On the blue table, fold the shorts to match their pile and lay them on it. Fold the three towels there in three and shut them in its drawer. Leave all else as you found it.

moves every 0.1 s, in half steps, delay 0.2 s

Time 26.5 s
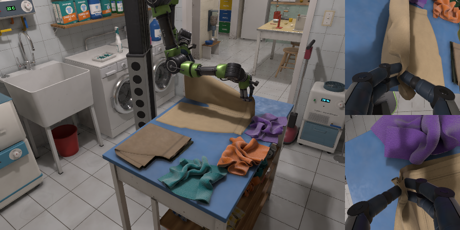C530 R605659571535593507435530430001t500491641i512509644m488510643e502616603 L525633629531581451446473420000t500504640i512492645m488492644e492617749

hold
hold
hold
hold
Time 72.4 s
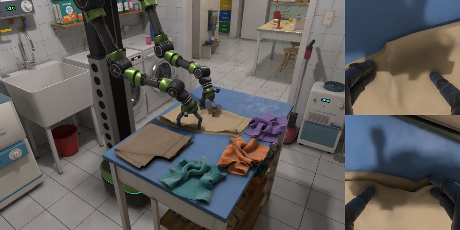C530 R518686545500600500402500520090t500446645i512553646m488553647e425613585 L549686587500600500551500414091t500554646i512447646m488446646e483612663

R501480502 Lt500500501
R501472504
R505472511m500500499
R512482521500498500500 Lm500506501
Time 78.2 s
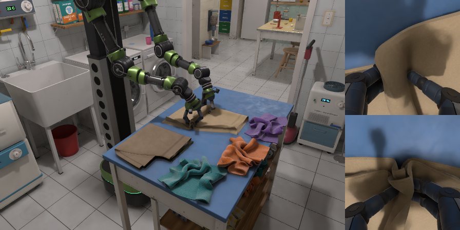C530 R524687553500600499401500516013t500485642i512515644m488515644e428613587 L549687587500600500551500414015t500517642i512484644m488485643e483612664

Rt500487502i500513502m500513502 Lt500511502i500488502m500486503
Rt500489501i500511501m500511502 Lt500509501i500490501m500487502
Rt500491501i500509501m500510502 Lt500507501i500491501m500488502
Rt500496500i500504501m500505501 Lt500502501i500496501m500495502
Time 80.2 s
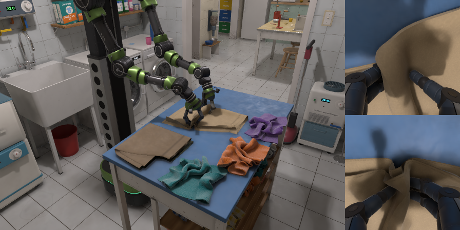C530 R525686553500600499401501516019t500480645i512517645m488517645e428613587 L549687586500600500551500414020t500520644i512482645m488483645e483612664

Rt500511496i500494498m500494498 Lt500484494i500512496m500510497
Rt500512496i500492498m500492498 Lt500482492i500514495m500512496
Rt500515494i500488497m500489497 Lt500482492i500515495m500514496
Rt500513495i500489497m500490497 Lt500486494i500512496m500511497
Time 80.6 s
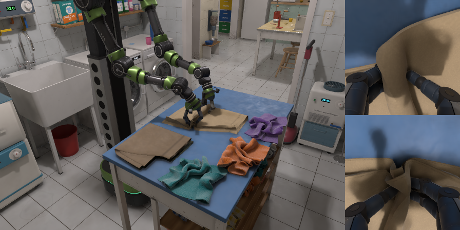C530 R524687553500600499401500516011t500486643i512515644m488514644e428613587 L549687587500600500551500414007t500512642i512488644m488488643e483612664

Rt500520489i500483493m500484493 Lt500480490i500517494m500516494
Lt500478488i500518492m500517492
Rt500523487i500482492m500482492 Lt500477487i500518492m500518492
Ri500481491m500481492 Li500518492
Rt500524486
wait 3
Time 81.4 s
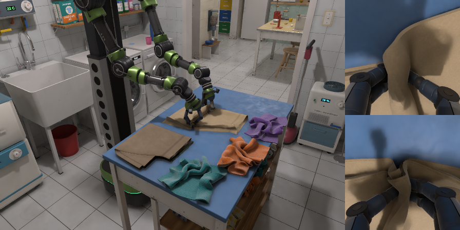C530 R524687553500600499401500516004t500489642i512511644m488510643e428613587 L549687586500600500551500414003t500511642i512490644m488490643e483612664

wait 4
R497500499 L498500504
R497492499 L499494503
R498482501 L499482503
R498470501 L499470503
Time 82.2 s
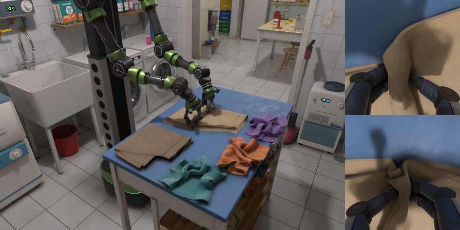C530 R524687553500600499401500516004t500489642i512510644m488510644e428613587 L549687586500600500551500414003t500511642i512491644m488491643e483612664

R500458500 L498456501
R500450500 L498450501m500517492
R500448500 L498446501
R500448500 L500448500
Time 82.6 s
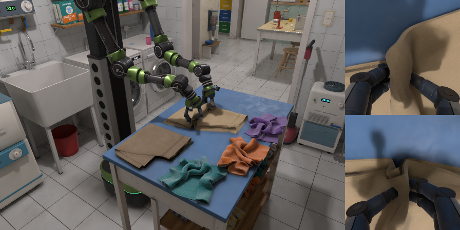C530 R525682553500600499401500516003t500489642i512510644m488510644e427613588 L549682586500600500551500414003t500511642i512491644m488491643e482613665

R502448499 L501448502
R502448499 L500448500i500518492
R502452499 L500450500
R500456500 L500456500t500476487
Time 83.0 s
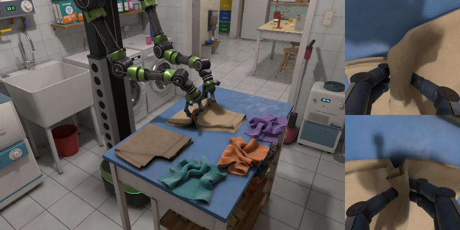C530 R525674553500600499401500516003t500489642i512510644m488510644e427613588 L549674586500600500551500414002t500511642i512491644m488491643e481613665

R500464500 L500464500
R500474500 L498474501
R500484500 L498484501i500518491m500518492
R498492501 Lt500476486
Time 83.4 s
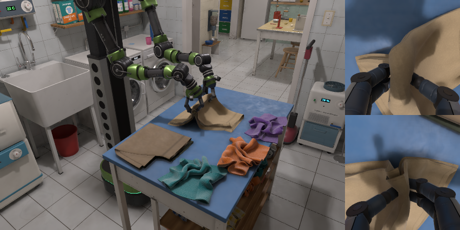C530 R525667553500600499401500516003t500489642i512510644m488510644e427613588 L550667586500600500551500414002t500511642i512491644m488491643e482613665

Li500519491
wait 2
Lm500519491
hold
R498492501 L498490501
R500482500 L500480500
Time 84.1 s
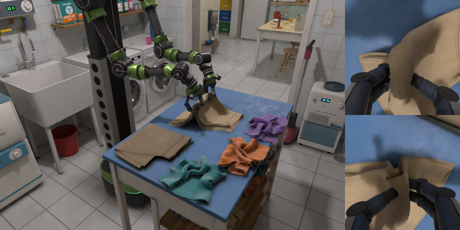C530 R525666553500600499401500516003t500489642i512510644m488510644e427613588 L550666586500600500551500414002t500511642i512491644m488491644e482613665

R503466498 L503464498
R505450497500498500500 L505450497500502500500
R508436494 L508436494
R510426493 L510426493
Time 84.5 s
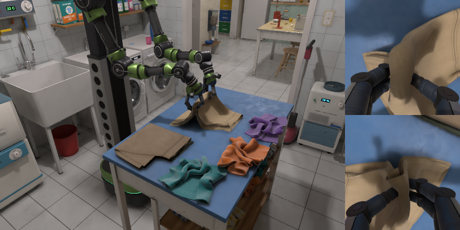C530 R526663553500600499401500516003t500489642i512510644m488510644e428613587 L550662586500600500551500414002t500511642i512491644m488491644e482613665

R513420491500498500500 L513420491500502500500
R513418491 L513418491500502500500
R515418490500498500500i500482492 L515416490500504500500
R515418490500498500500 L515418490
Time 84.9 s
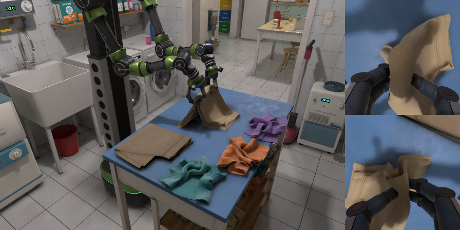C530 R528649551500600499401500515003t500489642i512510644m488510644e432611586 L552649584500600500550500413002t500511642i512491644m488491644e485611661

R516418489500496500500 L516418489
R516418489 L516420489500502500500
R518420487500496500500 L518418487
R520420486 L518420487500504500500
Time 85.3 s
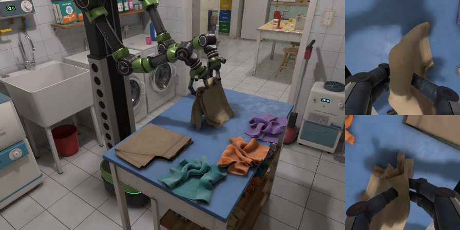C530 R531638549500600499401500513003t500489642i512510644m488510644e436609584 L555638582500600500548500412002t500511642i512491644m488491644e488608658

R521420485500496500500 L521420485
R523422484 L523420484500504500500
R523426484500496500500 L524424486500504500500
R523432484 L523430487
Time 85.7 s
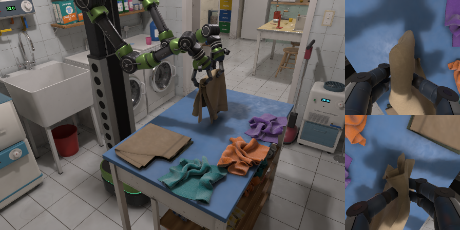C530 R535624547500600499401500511003t500489642i512510644m488510644e444603580 L559623580500600500547500411002t500511642i512491644m488491644e495602652

R518442487 L518442487
R513454491500498500500 L513454491499502498500
R508470494 L508470494
L502484499
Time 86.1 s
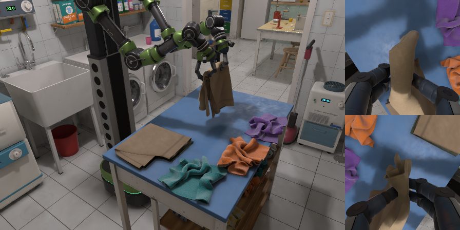C530 R538615544500600499400500510003t500489642i512510644m488510644e449599577 L562614577500600500545500411002t500511642i512491644m488491644e499598648

hold
hold
hold
hold
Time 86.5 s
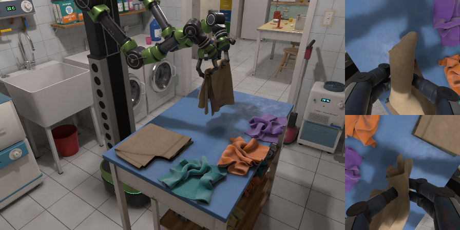C530 R539612544500600499400500509003t500489642i512510644m488510644e451597576 L563612577500600500545500411002t500511642i512491644m488491644e501597647

B500497500
B500490500
B500480500
B500470500
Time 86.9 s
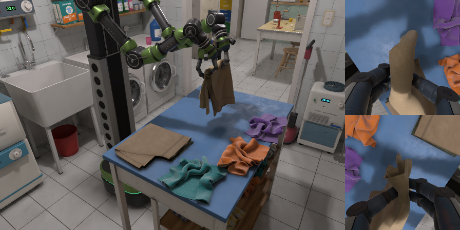C530 R539612543499600499400500509003t500489642i512510644m488510644e451597575 L563612576500600500545500411002t500511642i512491644m488491644e500597646

B500461499
B500453499
B500445499
B500440500
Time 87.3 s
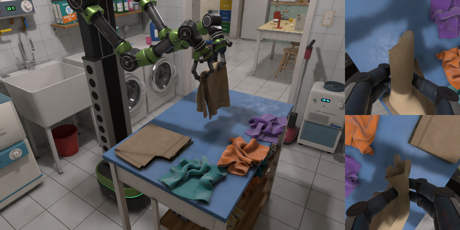C530 R532612532500600499400500509003t500489642i512510644m488510644e445597566 L555612565500600500545500411002t500511642i512491644m488491644e494597637

B500436500
B500434499
B500432499
B499433499
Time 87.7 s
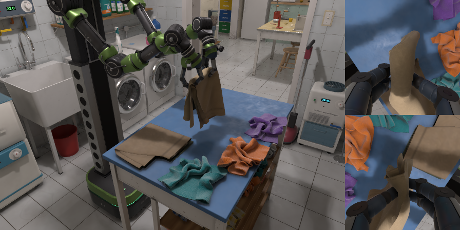C530 R517612511500600499400500510003t500489642i512510644m488510644e431597546 L541612544500600500545500410002t500511642i512491644m488491644e481597617

B499435499
B500438499
B501443500
B500450500
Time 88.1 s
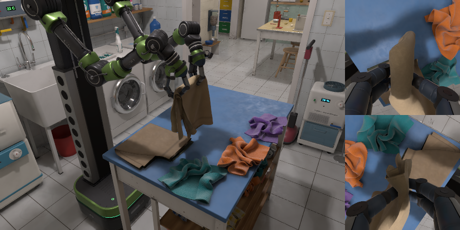C530 R500612488500600500400500510003t500489642i512510644m488510644e415597524 L524612521500600500544500410002t500511642i512491644m488491644e464597594

B500459499
B500468499
B500477500
R501496509 B500487500
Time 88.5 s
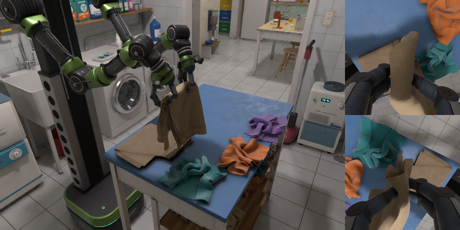C530 R489612471500600500401500510003t500489642i512510644m488510644e402597506 L513612504501600500544500410002t500511642i512491644m488491644e452597577

hold
hold
hold
hold
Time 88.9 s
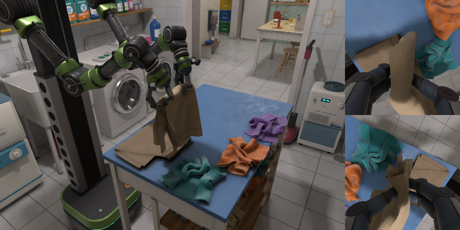C530 R486612467500600500401500510003t500489642i512510644m488510644e399597501 L510612500500600500544500410002t500511642i512491644m488491644e449597571

hold
hold
hold
hold
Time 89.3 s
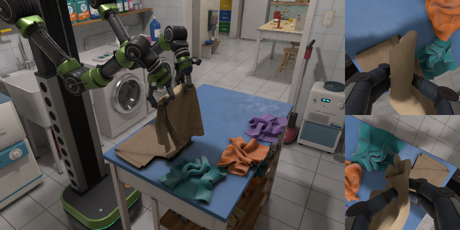C530 R487612468500600499401500510003t500489642i512510644m488510644e399597501 L511612501500600500544500410002t500511642i512491644m488491644e449597571

hold
hold
hold
hold
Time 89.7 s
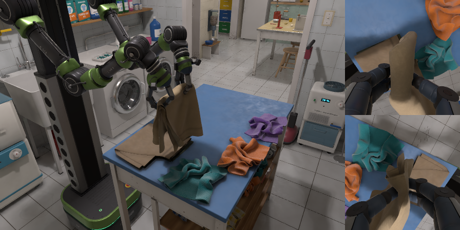C530 R486612468500600499401500510003t500489642i512510644m488510644e399597501 L510612501500600500544500410002t500511642i512491644m488491644e449597571

hold
hold
hold
hold
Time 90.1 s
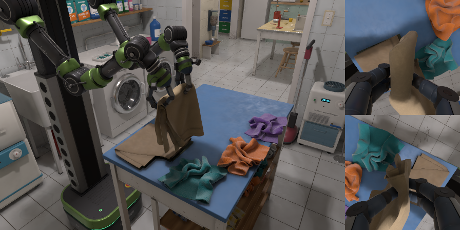C530 R486612468500600499401500510003t500489642i512510644m488510644e399597501 L510612501500600500544500410002t500511642i512491644m488491644e449597571

hold
hold
hold
hold
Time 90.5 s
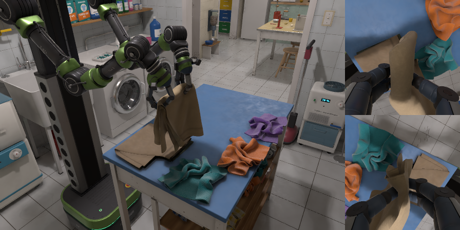C530 R486612468500600499401500510003t500489642i512510644m488510644e399597501 L510612501500600500544500410002t500511642i512491644m488491644e449597571

hold
hold
hold
hold
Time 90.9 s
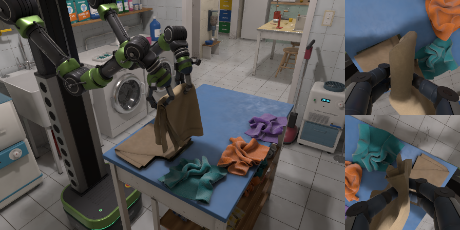C530 R486612468500600499401500510003t500489642i512510644m488510644e399597501 L510612501500600500544500410002t500511642i512491644m488491644e449597571

hold
hold
hold
hold
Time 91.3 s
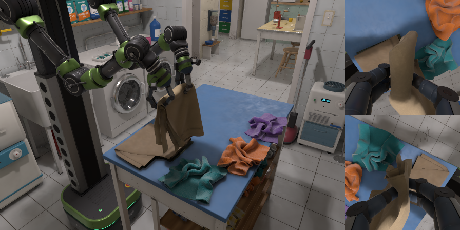C530 R486612468500600499401500510003t500489642i512510644m488510644e399597501 L510612501500600500544500410002t500511642i512491644m488491644e449597571

hold
hold
hold
hold
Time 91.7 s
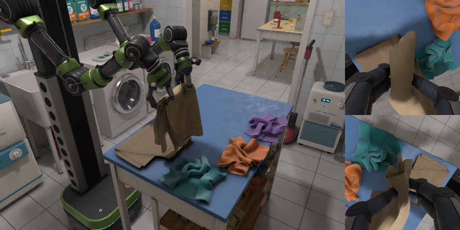C530 R486612468500600499401500510003t500489642i512510644m488510644e399597501 L510612501500600500544500410002t500511642i512491644m488491644e449597571

hold
Rm500480491
hold
hold
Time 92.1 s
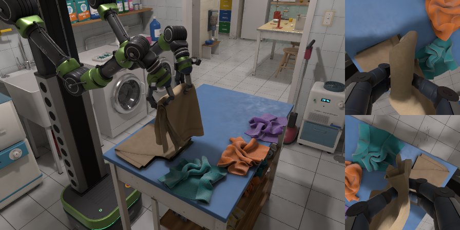C530 R486612468500600499401500510003t500489642i512510644m488510644e399597501 L510612501500600500544500410002t500511642i512491644m488491644e449597571

hold
hold
hold
hold
hold
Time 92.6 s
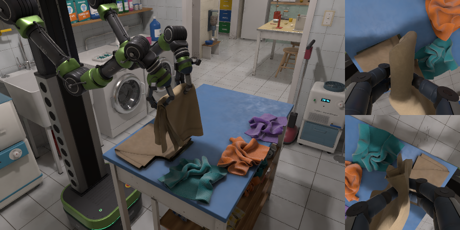C530 R486612468500600499401500510003t500489642i512510644m488510644e399597501 L510612501500600500544500410002t500511642i512491644m488491644e449597571

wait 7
R500506500 L500506500
R502516499 L502516499
R502530496 L502530499
R502538496500498500500 L500540497500498500500
R499546498499498498500 L499548498499498498500
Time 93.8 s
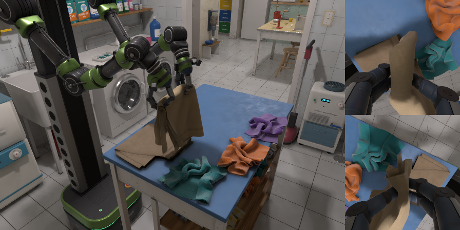C530 R487613467500600499401500510003t500489642i512510644m488510644e399597501 L511613500500600500544500410002t500511642i512491644m488491644e449597571

R496548501498498497500 L496552501498498497500
R487550506498500494500 L489550508495500496500
R479546512497500492500 L480546514494500495500
R468546520496500491500 L469544522493500493500
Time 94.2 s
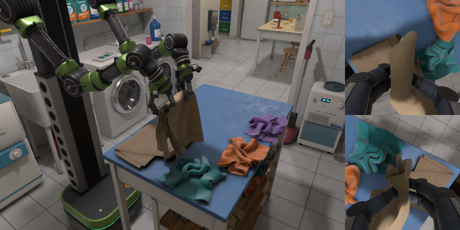C530 R487620467500600499400500509003t500489642i512510644m488510644e397599501 L511621500501600500545500411002t500511642i512491644m488491644e447599573

R461542525496500491500 L462544526493500493500
R455542529496500491500 L456542531493500493500
R450540533498500490500 L453540533493500493500
R448542534498500490500 L449540536493500493500t500475486
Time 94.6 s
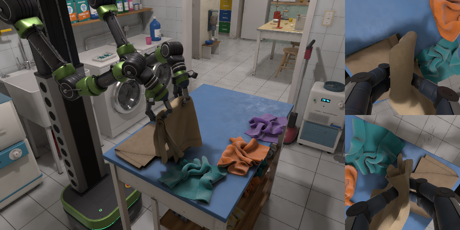C530 R483628469504600497401505509003t500489642i512510644m488510644e389605505 L507629502504600496545495411002t500511642i512491644m488491644e441605579

R447540535497500492500 L448540537493500493500
R448540534497500492500 L449542536494500495500
R453540533497500492500 L453542533494500495500
R456542531496500491500 L456542531493500493500
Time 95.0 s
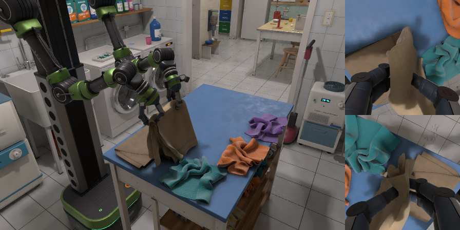C530 R475635474510599496401510509003t500489642i512510644m488510644e378612510 L500636508508599492545490411002t500511642i512491644m488491644e432611587

R457544530496500491500 L457542530491500494500
R458544527496500488500i500482491 L457544530490500492500
R458544527496500488500 L459544529490500492500
R458542527496500488500 L459544529491500491500
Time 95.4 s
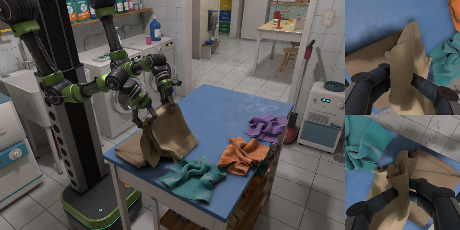C530 R467643480515599493402516509003t500489642i512509644m488510644e363617517 L492644513512599487544484412002t500511642i512491644m488491644e421617599

R456544528496500491500 L459542529491500491500
R458544527496500491500 L459542529493500493500
R458544527496500488500 L459544529491500491500
R458542527496498488500 L459544529491500491500
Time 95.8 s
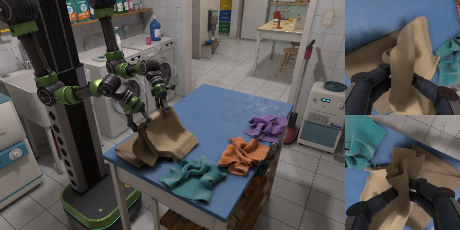C530 R462650484521597492403522508003t500489642i512509644m488510644e354619521 L486650517516597483543478413002t500511642i512491644m488491644e414619606

R458542527496498488500 L459544529490500492500
R458542527496500488500 L459542529490500492500
R458544527495500486500 L459544529490500492500
R458544527495500486500 L459544529489500491500
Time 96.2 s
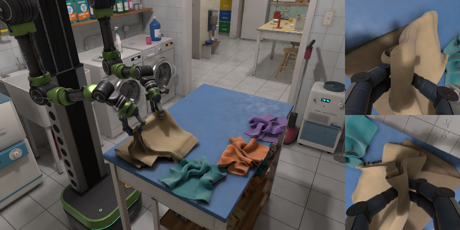C530 R455657488527596490404528507003t500489642i512509644m488510644e343620525 L480657521520596479542472414002t500511642i512491644m488491644e406620615

R458544527494500485500 L459544529488500489500
R458544527494500485500 L459544529488500489500
R457544530494500485500 L459544529488500489500
R457544530494500485500 L457544530488500489500
